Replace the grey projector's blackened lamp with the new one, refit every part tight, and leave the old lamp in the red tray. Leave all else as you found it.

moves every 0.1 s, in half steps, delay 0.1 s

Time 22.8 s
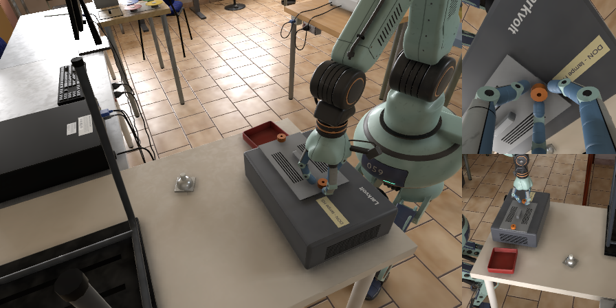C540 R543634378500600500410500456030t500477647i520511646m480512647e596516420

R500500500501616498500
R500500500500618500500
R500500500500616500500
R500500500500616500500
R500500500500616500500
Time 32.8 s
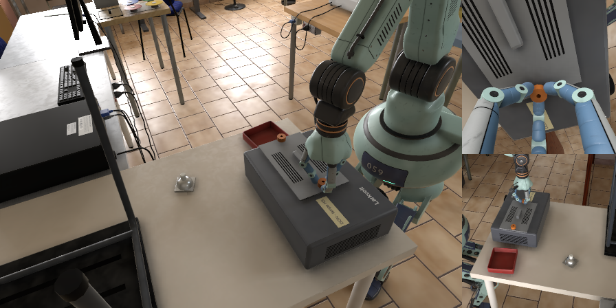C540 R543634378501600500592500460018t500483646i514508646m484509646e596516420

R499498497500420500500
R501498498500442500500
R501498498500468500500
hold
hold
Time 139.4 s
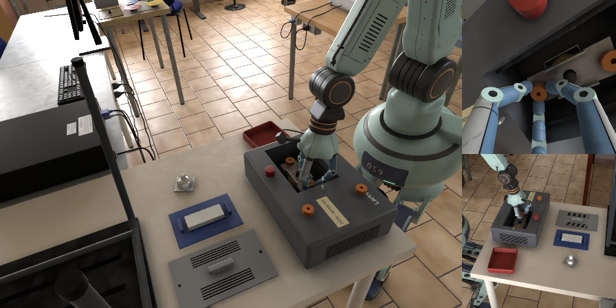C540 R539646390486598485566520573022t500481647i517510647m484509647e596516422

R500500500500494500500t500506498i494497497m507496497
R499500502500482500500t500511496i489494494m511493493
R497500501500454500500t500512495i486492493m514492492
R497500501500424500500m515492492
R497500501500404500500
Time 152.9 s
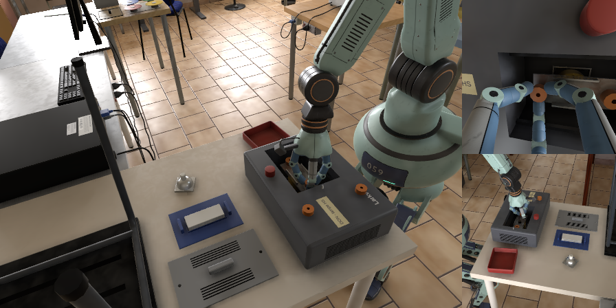C540 R539646390499598480504520598019t500482647i515508646m484509646e591517422

R496500499500382500500
R496500499500386500500
R499500497500390500500i489493494
R499500497500398500500
R499500497500418500500
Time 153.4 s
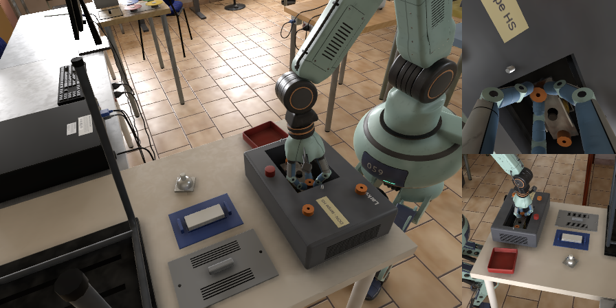C540 R538646390518598490416520550019t500482646i515508646m485509646e583521418

R498500499500442500500t500509496i491495495m510494495
Rt500503498i496498498m504498498
R500500500500504500500t500499500i500501500m499501500
R499500502500536500500t500497500i502502500m497502500
R499498502500564500500t500497500i503502500m497502500
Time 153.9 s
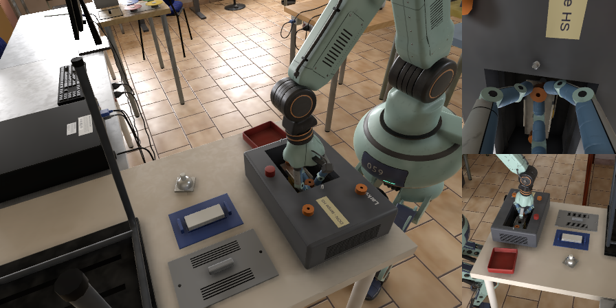C540 R538646389521598498403521511020t500481646i516508646m484509646e582523416

R501496503500590500500
R503492503500608500500m499500500
R503492503500614500500t500499500i501501500m499500500
R503496503500616500500t500499500i501501500
R503500503500616500500
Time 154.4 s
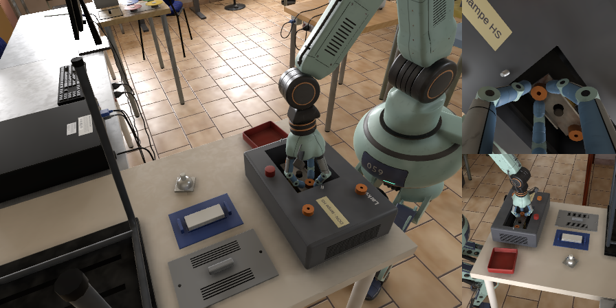C540 R538645390512598484444520581027t500478646i519510646m481511646e587519420

R504502501499614502500
R504504499499612502500
R504506499500608500500t500503500i498499500m502499500
R503506499500588500500t500505500i497499500m503498500
R503504499500564500500
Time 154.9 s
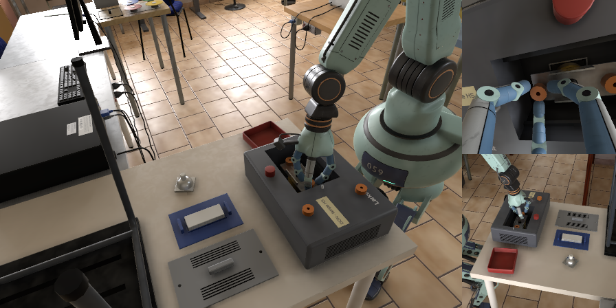C540 R539646390490598482545520587028t500478646i519511646m481511646e595516423

R503502499500536500500t500499500i497498501m503498501
R500500500500514500500t500499500i497498501m503498501
R500500500500498500500i496498500m504498500
R500500500500484500500t500503499i497499498m503499498
R497500501500458500500t500508497i493496495m507496495
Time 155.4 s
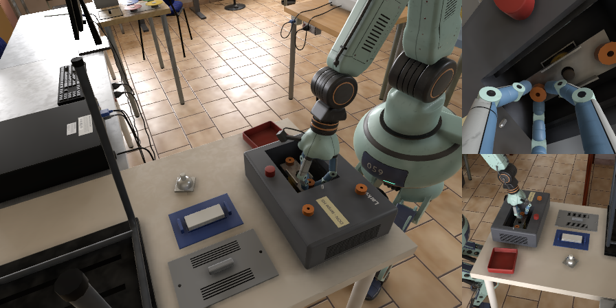C540 R539646390485598486568521570022t500479647i516509647m484509647e596516423

R496500501500430500500t500510496i491495494m510495494
R496500501500406500500i491494495
R496500501500392500500t500509496i490493495m513495494
R496500501500386500500t500509496i489492494m514494493
R496500499500384500500t500510496m515494493
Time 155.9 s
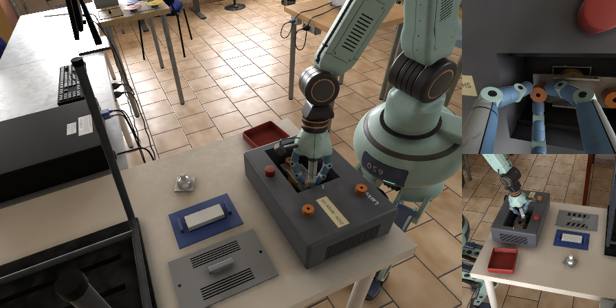C540 R539646390498598480507520598019t500481646i514509645m484508646e591517422

R496500499500382500500
R497500497500382500500
R497500497500388500500
R497498497500398500500
R499496497500416500500
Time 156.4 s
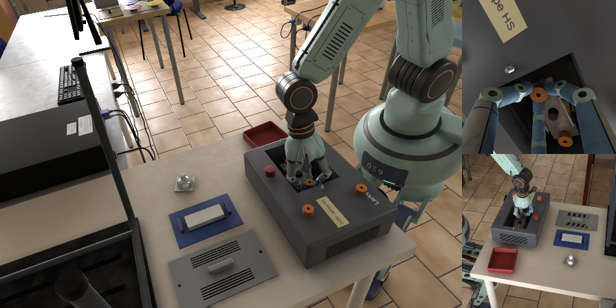C540 R538646390516598488422520559019t500482646i515509646m485508646e583521418

R499494497500440500500
R501496498500464500500
hold
R500500500t500507497i491495496m510497496
Ri491496496
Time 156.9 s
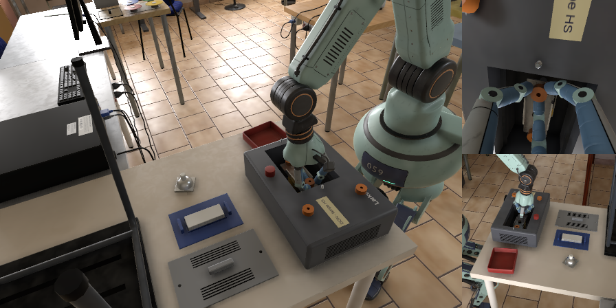C540 R538645389521598499402521505019t500482646i515508646m485508646e582522416

hold
R500490500
R500476500
R500452500
R498428499500498500500
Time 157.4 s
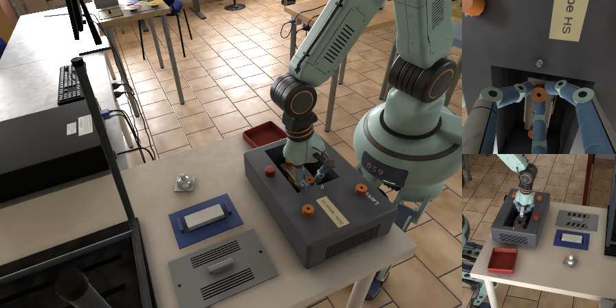C540 R538644389521598499402521506019t500482646i515509646m485510646e583522417

R484426492500490500500
R465440479501478498500t500507497i489495495m511495495
R440464466501462498500t500508496i487494494m512494494
R423486455500452500500t500510496i486493493m513493493
R431508461500456500500
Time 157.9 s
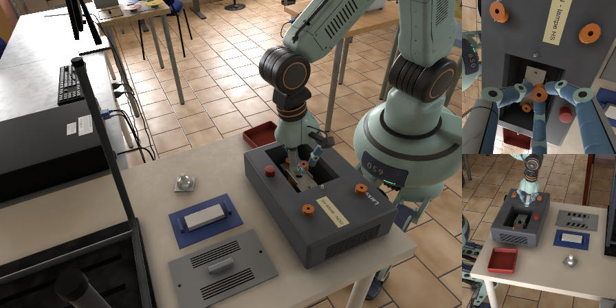C540 R531626385521598503403521489019t500482646i515509646m485510646e585521417

R451522470500468500500t500509496m514493493
R474532484500482500500t500507497i488494494m512494494
R491536495t500506497i489495495m511495495
R498532499i490495495m510496495
R500524500t500506497
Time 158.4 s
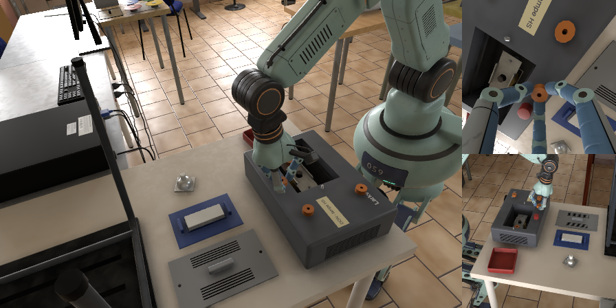C540 R519632379520598508409522465019t500483646i515510646m485509646e574529410

R500514500
R500506500499500502500
hold
Rt500507497i489495495m511495495
Ri490496495m510496495
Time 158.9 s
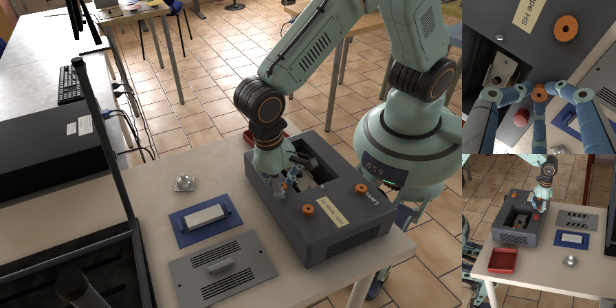C540 R519636379519598508409521465019t500482646i515509646m485510646e573530410

Rt500503499i496498498m504498498
R500500500t500499500i501500500m499500500
Rt500497500i502501500m498501500
Rt500497500i502501500m498502500
hold
Ri501501500m499501500
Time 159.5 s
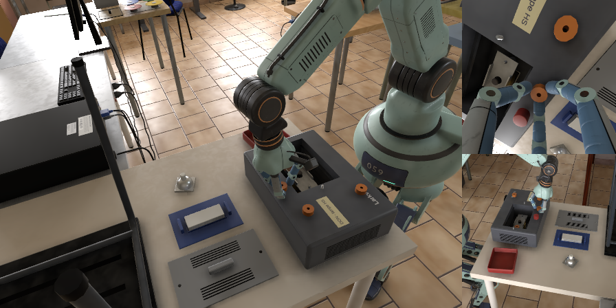C540 R519636379519598508409521465024t500479646i517510646m483510646e573529410

Ri502501500m498501500
R500498500t500499500m498500500
R500488500
R500476500m498500500
R501466504
R505460510500496500500
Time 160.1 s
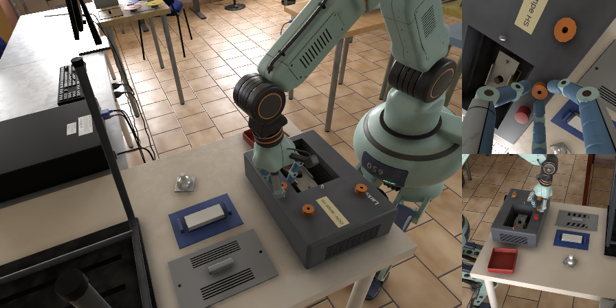C540 R519633379519598508409521465028t500478646i519511646m481511646e574529410

R510472531500488500500
R518490557501480498500
R527498586501470498500
R533500603500462500500
R534506606500462500500
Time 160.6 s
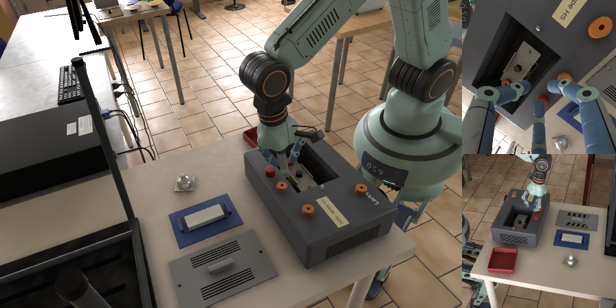C540 R523627391518598510415521452029t500478646i519511646m480512646e581523416

R530514594502466501500
R519538564502476501500
R509560533503488499500
R504558512
R501540503
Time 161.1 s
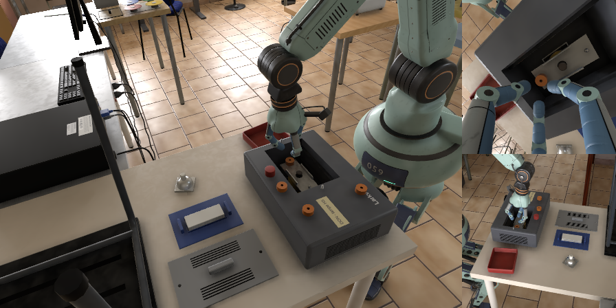C540 R530635412515598515430521432029t500478646i519511646m480512646e586519421

R500522500
hold
hold
hold
R500510500
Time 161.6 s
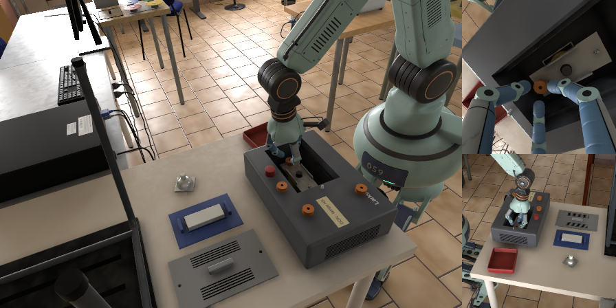C540 R530641412515598515430522432029t500478646i519511646m480512646e582521420

R500520500t500504500i497498500m503498500
R500524500500498500500
R500524500i497498500m503498500
R500514500t500504500i496498500m504498500
Rt500501500i496498500
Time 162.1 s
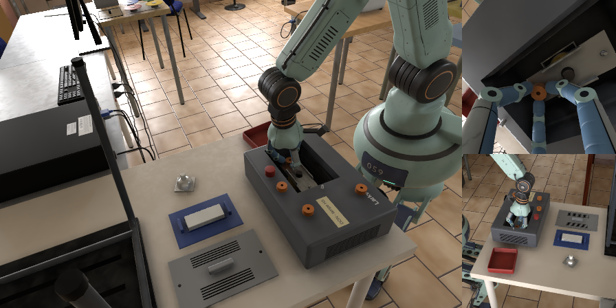C540 R530646413515598516431522431023t500481646i517510646m483510646e579523419

R500500500499494502500t500499500m501499500
R500502500499482502500t500503499i497498498m503498498
R500502500500454500500t500507497i492495496m508495496
R502500501501424498500t500509496i492495495m509495495
R503500499500404500500m508496496
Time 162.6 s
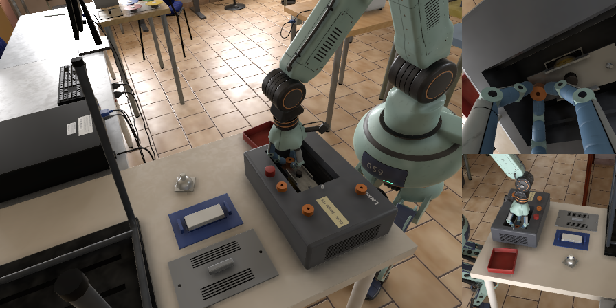C540 R530646413512598518445521420020t500481646i515509646m484509646e580522419

R504500499500390500500t500507497i492494495
R504500501500386500500t500508497i491493495m508495496
R502500501500384500500t500509496i490492494m510494495
R502500501500384500500t500510495i488491493m511493494
R501500503500386500500
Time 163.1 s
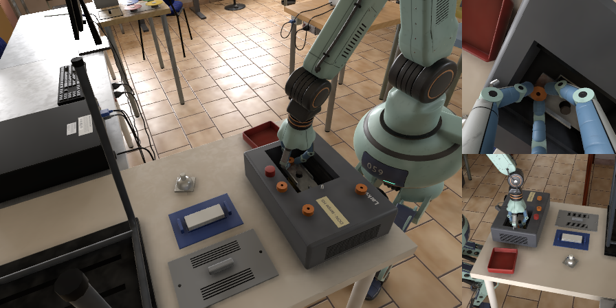C540 R530646413490598518550521416019t500482646i515509646m485509645e588519420

R501500503500392500500
R501500503500400500500t500510496
R499500502500420500500
R499500502500444500500t500508497i491493495m507494496
Rt500502499i497498499m503498499
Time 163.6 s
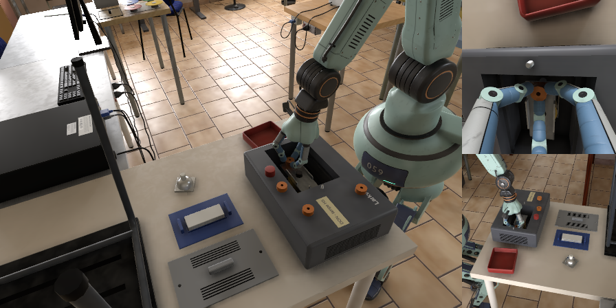C540 R530646413480598504597521485019t500482646i515509646m486509645e594516424

R498500499500506500500t500499500i501500500m499500500
R499498497500538500500t500497500i503501500m498501500
R499496497500566500500
R499492497500592500500
R499492497500608500500
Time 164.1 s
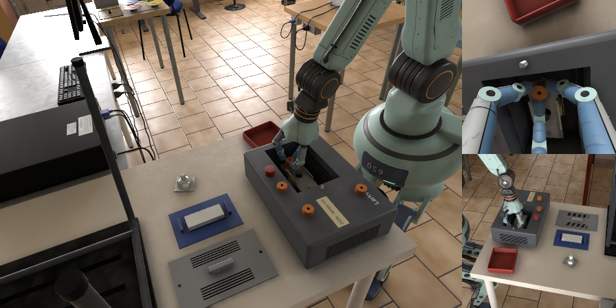C540 R530646413481598509588521458024t500480646i517510646m483510646e594516423

R497494497500616500500t500499500i501501500m499501500
R497498497501618498500i502501500m498501500
R496500499501616498500t500498501m498501501
R496502501500616500500i501501501m498501501
R496506501500616500500
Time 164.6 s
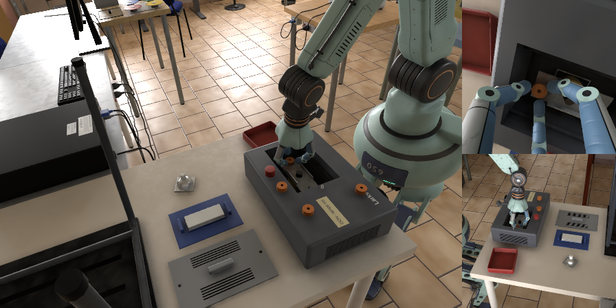C540 R530644412497598521514521403027t500478646i519511646m482511646e587519420

R497508501500610500500t500505500i497498500m504497500
R497508501500586500500i496497500m504497500
R497506501500558500500t500506500i496497500m504497500
R500504500500530500500t500501500i496498500m504497500
Rt500502499i499500499m501499499
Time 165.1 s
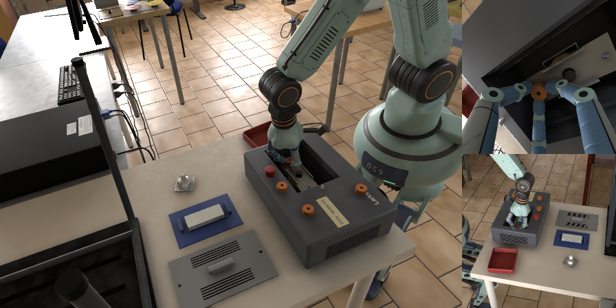C540 R530646413515598516432522430022t500481647i517509647m484509647e580523419

R500502500500494500500t500506497i494497497m506496497
R500502500500480500500t500510496i490495495m511494494
R501500498500452500500t500509496m510494495
R503500499500424500500i491495496m510495495
R503500499500404500500t500509496i490495495m511494494
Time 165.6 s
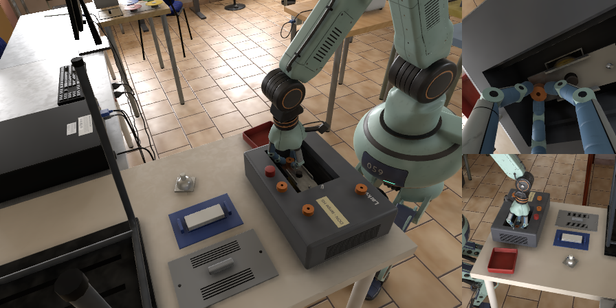C540 R530646413511598519451522415019t500482647i515509646m484508646e580522419

R503500499500390500500t500508496i492495496m510495495
R503500499500386500500t500509496i491494495m511494494
R502500501500386500500t500510496i489494495m512494494
R504500501500384500500t500512495i488494494m514493493
R504500501500384500500m513493493
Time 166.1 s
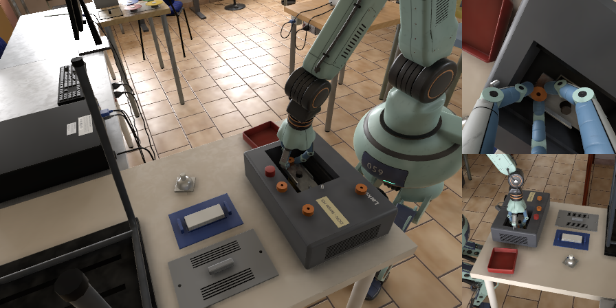C540 R530646413490598519549521416019t500482646i515508646m485509646e588519420

R501500503500390500500
R501500503500400500500
R501500503500422500500
R499500502500444500500
R500500500500470500500
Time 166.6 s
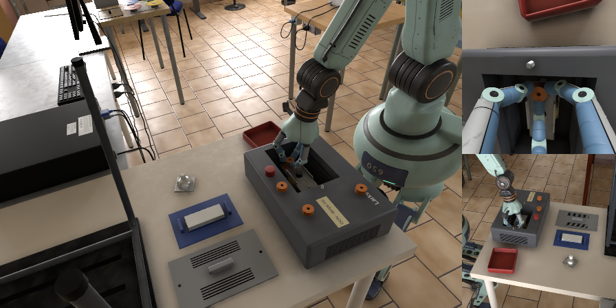C540 R530646413479598504597521486019t500483646i515508646m485509646e594516424

R500500500500490500500
hold
hold
R501500498500506500500t500508496i490495495m510494495
R503500499500516500500t500503499i497498499m504498499
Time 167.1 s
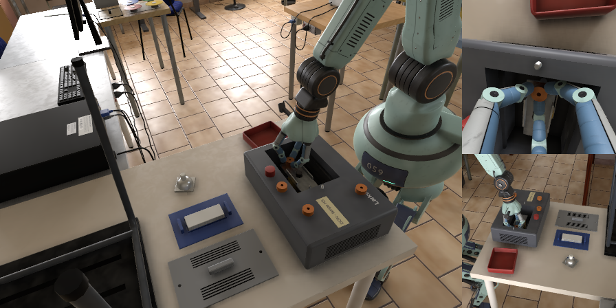C540 R530646413479598502598521493019t500483646i515509646m485509646e595516424

R503498499500540500500t500499500i501501500m499500500
R501496496501566498500t500497500i502502500m497502500
R499494496501592498500t500497500i503503500m496502500
R497492497500608500500
R496494499499614502500t500498500
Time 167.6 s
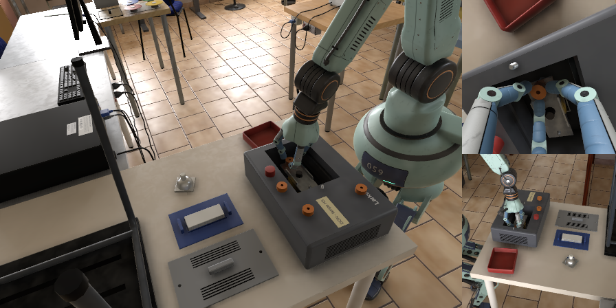C540 R530645413484598513577521440025t500479647i518510646m482511646e593516423

R496496499500616500500
R494500498500616500500
R494502498500616500500t500499500
R496506501500614500500m499500500
R497508501500608500500t500506500i496498500m504497500
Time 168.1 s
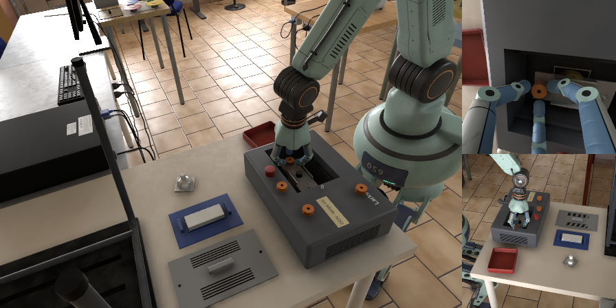C540 R530645412502598521492521403029t500478647i519511646m481511647e585520419

R497508501500586500500t500506500
R497506501500560500500i496498500
R497504501500532500500t500501500i496498500m505497500
R500502500t500502499i499500500m501500500
R501500498499494502500t500507497i494497497m505497497
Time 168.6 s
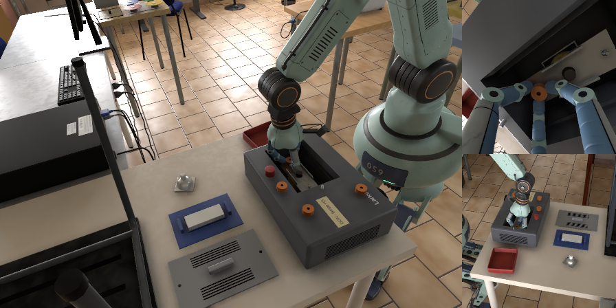C540 R530646413515598516431522431022t500481648i516509647m484509647e579523419

R501502498500480500500t500511495i489494494m510494494
R501502498500452500500t500514494i486492492m514492492
R503500499500424500500i488492493
R503500499500402500500m514494493
R503500499500388500500t500512495
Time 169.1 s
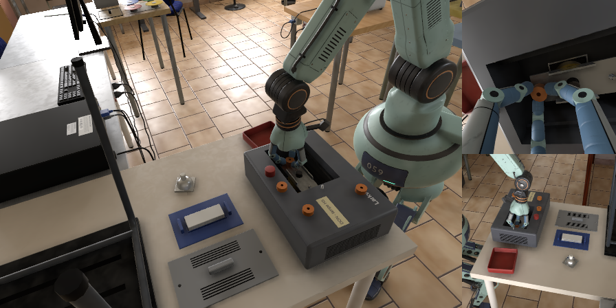C540 R530646413507598520467522408019t500482647i514509646m484507646e581522419

R504500499500384500500i489491494m514495493
R504500499500384500500
R504500501500384500500
R506500502500386500500
R504500501500392500500
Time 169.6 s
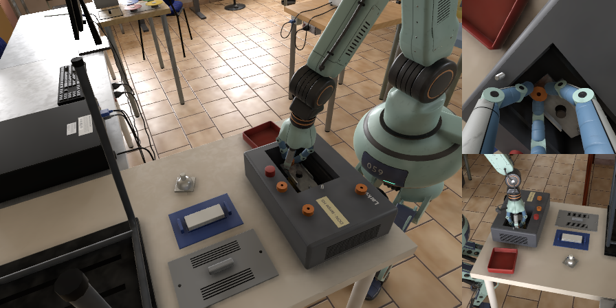C540 R530646413486598515567521429018t500482647i515509646m485507646e590518421

R503500503500400500500
R503500503500420500500
R501500503502444501500t500509496i491493495m511497496
R501500503502476501500t500503499i497497499m504499499
R502500501500508500500t500499500i501500500m499500500
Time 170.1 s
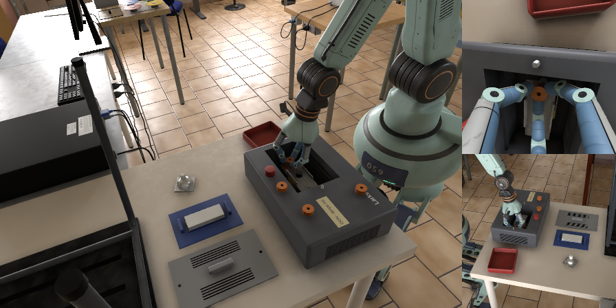C540 R530646413479598503597521492019t500482647i515509646m485507646e595516424

R501498498498540499500t500497500i503501500m498501500
R501496498498566499500t500496500i504502500m496502500
R499494497501590498500
R497492497501608498500t500497500i501501500m498501500
R495494496500616500500i501501500m499501500
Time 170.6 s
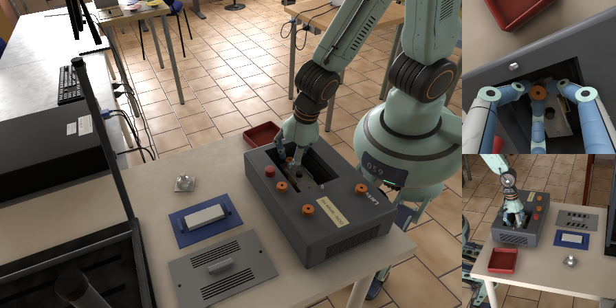C540 R530645413484598513578521441028t500477647i519511646m481509646e593516423

R494496498500618500500t500500499m500501500
R496500499500616500500m500502500
R496502499500614500500
R496506501500614500500i501500500
R496508501500610500500t500505500i496498500m504498500
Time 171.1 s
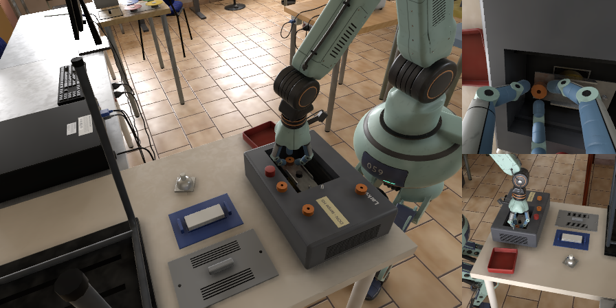C540 R530645412504598521482521404029t500477647i519511646m481511646e585520419

R497508501500586500500
R497506501500560500500t500505500
R499502502500532500500i496498500m504498500
R500502500t500500499i496498500m500500499
R501502498500494500500t500503498i497498498m504498498
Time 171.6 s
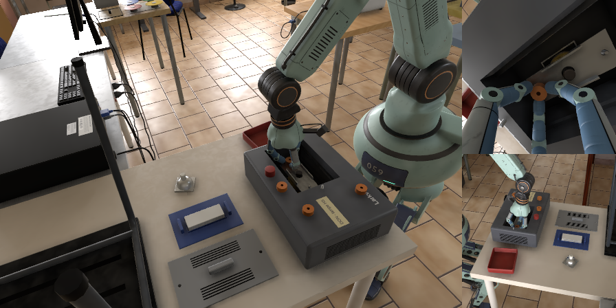C540 R530646413515598515431521431022t500481647i516509647m484510647e579523419

R501500498500480500500t500508497i492495496m509495496
R503500499500452500500t500511496i490494494m513493494
R504500499500424500500t500509497i492495496m510495496
R504500499500402500500i493494496
R504500499500390500500m510494495
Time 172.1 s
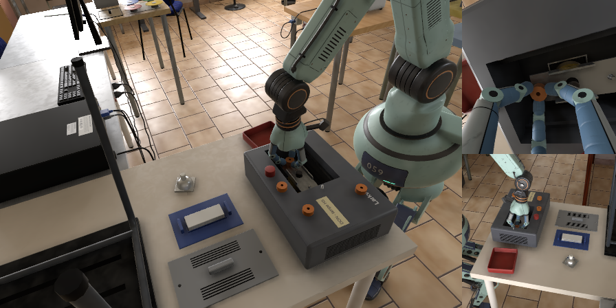C540 R530646413507598520467521408019t500482646i514510646m484509646e581522419

R504500499500386500500t500509496i492492495m512494494
R504500501500384500500t500510495i490492494m513493493
R503500503500384500500t500511495i489491493m514493493
R503500503500384500500
R503500503500392500500
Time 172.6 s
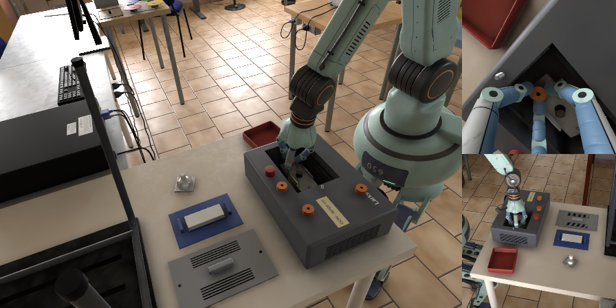C540 R530646413486598515567521429019t500482646i514509646m485509646e590518421

R503500503502402501500
R501500503502420501500
R499500502500442500500
R499500502500470500500t500509496i492492495m511494494
Rt500507497i494493496m509495496
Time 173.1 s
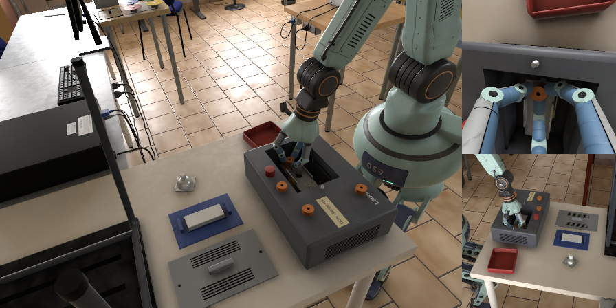C540 R530646413479598502598521493019t500482646i514509646m485509646e595516424

R500500500500498500500t500509497i493492496m510494495
Rt500508497i494493496m509494496
hold
Rt500506497i495495497m507496497
R500500500500506500500t500502499i498498499m503499499
R500500500500516500500t500499500i501500500m499501500
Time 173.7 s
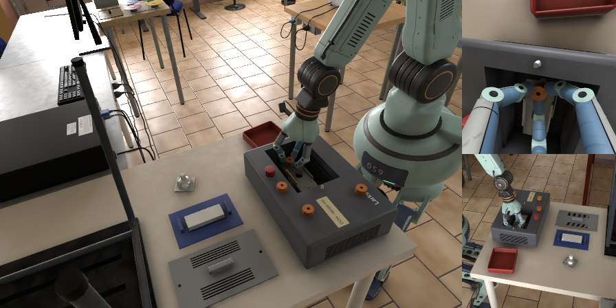C540 R530646413479598502598521494019t500482647i515509646m485509646e595516424

R501498498501540498500t500497500i503502500m497501500
R499496497501566498500t500496500i503502500m497502500
R497494497500590500500
R497492497500610500500m498501500
R497494497500616500500i502501500
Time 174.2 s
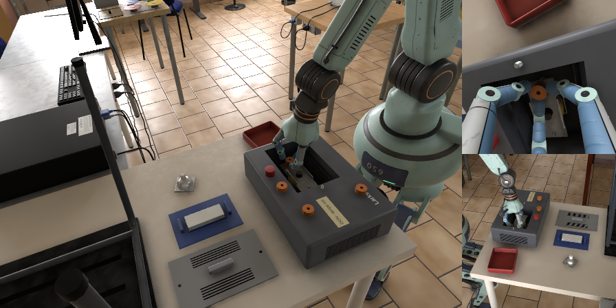C540 R530645413483598511583521449027t500477647i518511646m482511647e593516423

R496498499500618500500
R496500499500616500500m499500500
R496502499500616500500
R496506501500614500500
R495508502500610500500t500506500i497498501m504497500
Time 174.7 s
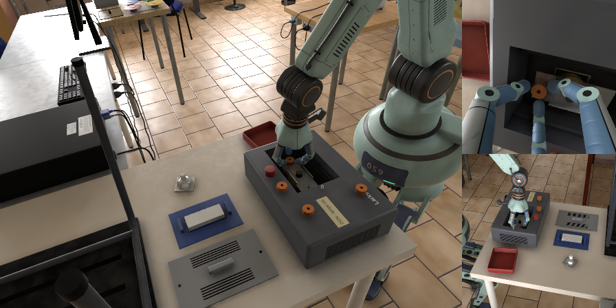C540 R530645412502598521492521403030t500477647i519512646m480511647e585520419

R497508501500586500500
R498506499500558500500i497497500m504498500
R500502500500532500500t500501500i495497500m505498500
Ri495497500m501500500
R500500500500494500500i498499500
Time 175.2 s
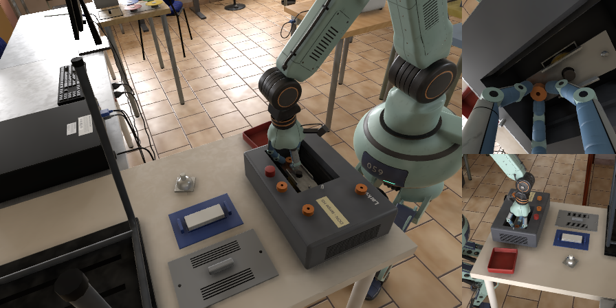C540 R530646413515598516432522430022t500481647i517510647m483510647e579523419

R500502500500480500500t500506498i495497497m506496497
R503502499500452500500t500510495i491495494m511493494
R503500499500424500500i491494494
R504500499500402500500
R504500499500390500500
